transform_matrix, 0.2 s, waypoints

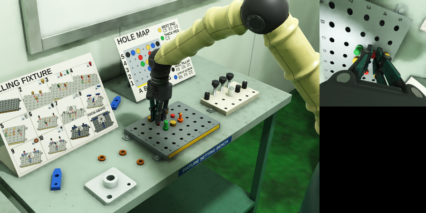R 735 -341 64, 1 0 -100, 91 -41 0, 12. Camera 290 883 913, 29 -80 -53, -93 -36 3
matrix: 0.405 0.914 0.005 0.735 0.914 -0.405 0.000 -0.341 0.002 0.005 -1.000 0.064; gripper: 0.012

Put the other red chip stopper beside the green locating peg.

matrix: 0.416 0.909 0.007 0.735 0.909 -0.416 -0.001 -0.342 0.002 0.007 -1.000 0.056; gripper: 0.000
